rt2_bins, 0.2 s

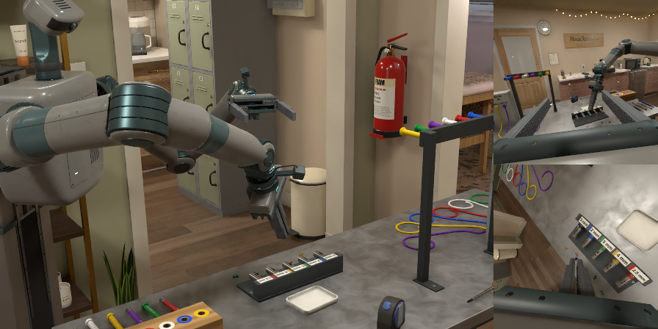R 633 -34 108, 15 45 -88, -14 -87 -47, 6. L 557 265 319, 49 -87 -7, -87 -49 5, 128. Camera 846 -1427 718, -20 93 -30, 98 20 -3

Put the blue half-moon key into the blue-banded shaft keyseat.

0 133 124 126 116 101 156 240 128 128 128 128 128 128 0
